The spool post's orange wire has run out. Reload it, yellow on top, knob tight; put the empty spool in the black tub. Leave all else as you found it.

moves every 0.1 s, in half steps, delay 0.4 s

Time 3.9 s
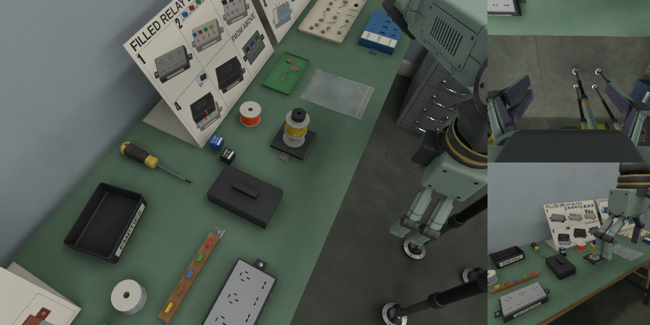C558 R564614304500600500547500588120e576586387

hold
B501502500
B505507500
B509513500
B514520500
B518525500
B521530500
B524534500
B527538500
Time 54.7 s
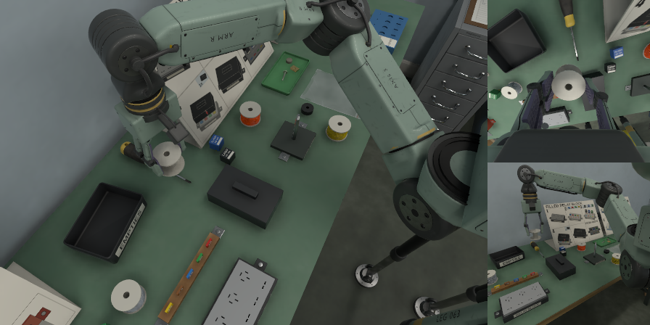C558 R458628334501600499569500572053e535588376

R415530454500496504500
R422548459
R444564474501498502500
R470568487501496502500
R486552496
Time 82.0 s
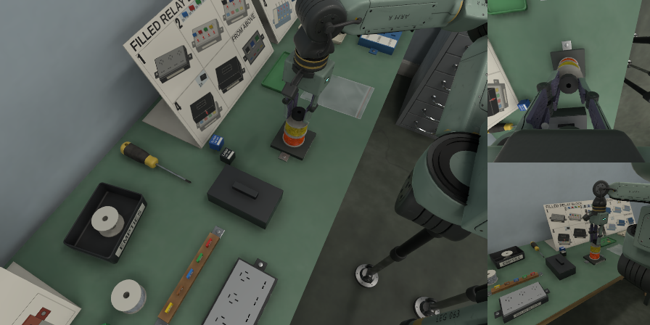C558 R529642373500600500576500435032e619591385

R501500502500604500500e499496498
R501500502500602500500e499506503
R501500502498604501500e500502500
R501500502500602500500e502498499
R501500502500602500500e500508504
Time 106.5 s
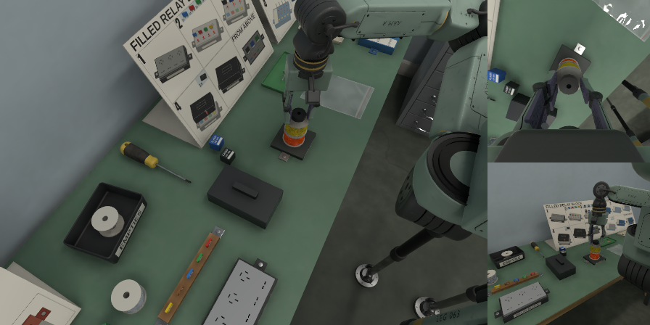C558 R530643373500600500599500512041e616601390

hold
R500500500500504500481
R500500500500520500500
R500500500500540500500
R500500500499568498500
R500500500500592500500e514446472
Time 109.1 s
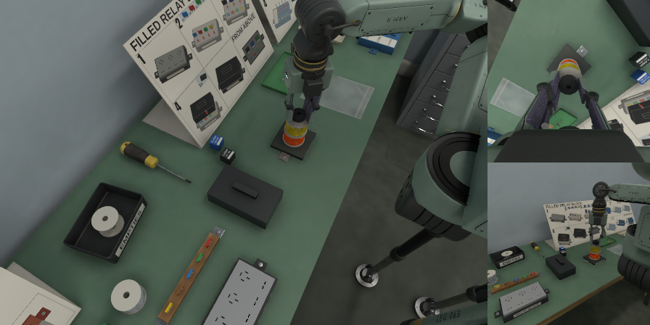C558 R530643373500600500401500490032e618592385

R501500502500526500500
hold
hold
R501500502502502499512
hold
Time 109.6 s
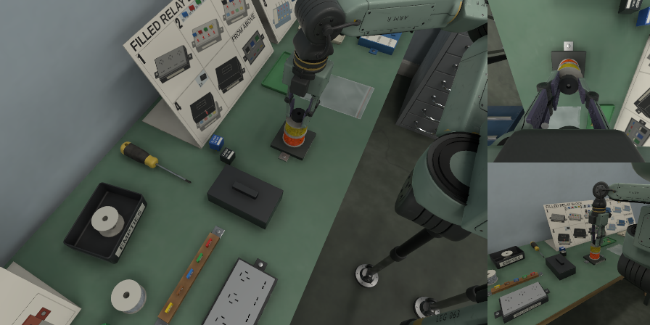C558 R529643373500600500414500551032e619591385

R501498502500502500500
R500498500
R499498498500500500508e497504504
R499482498e492516511
R500464500500500500519e489520513
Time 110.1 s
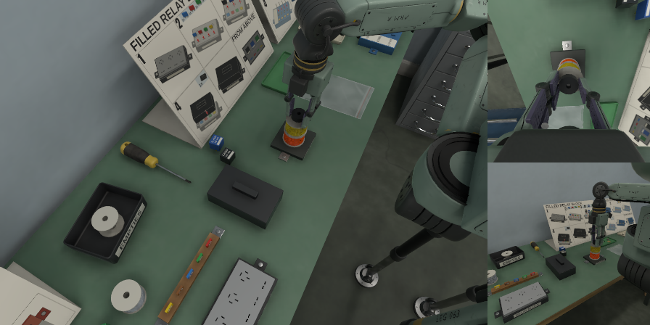C558 R530643373500600500416500554038e619590384

R500446500e489500504
R500434500500500500524e487484498
R500430500e484486500
R500436500499500498514e482488501
R498448501e481494506
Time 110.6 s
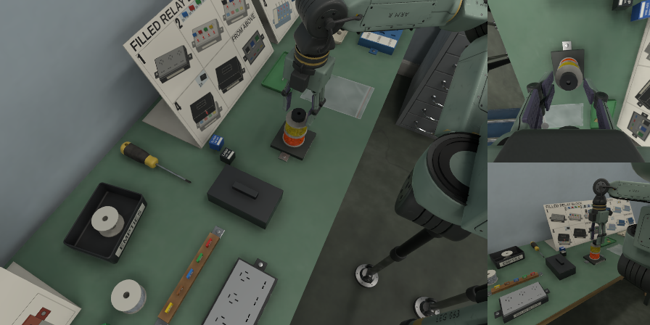C558 R530639373500600500416500554055e618593386

R500464500e485498506
R500482500
hold
hold
hold
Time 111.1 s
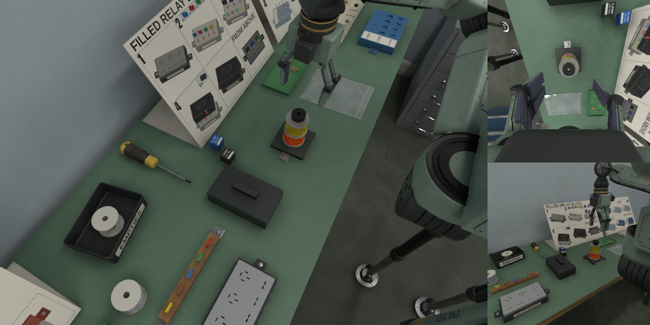C558 R530622373500600500416500555084e614590386

hold
hold
hold
hold
hold
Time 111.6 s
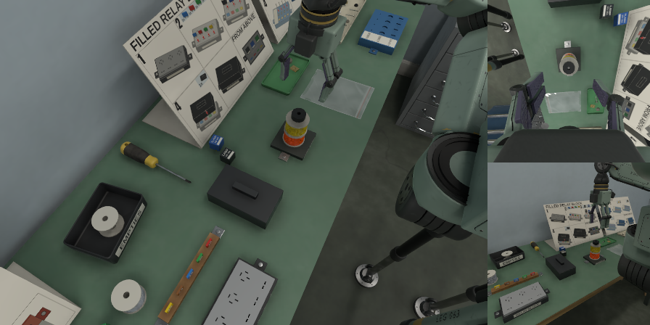C558 R530619373500600500416501555084e613589387

hold
hold
hold
hold
hold
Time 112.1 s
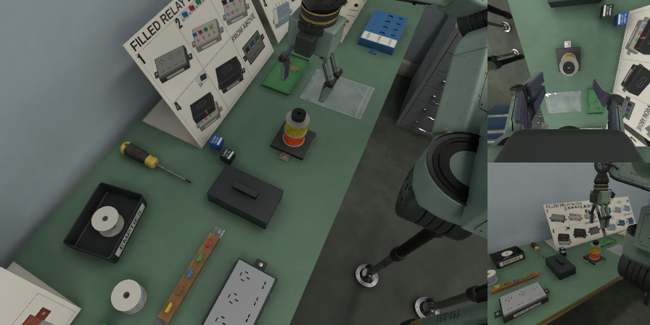C558 R530619373500600500416501555085e613589387

done
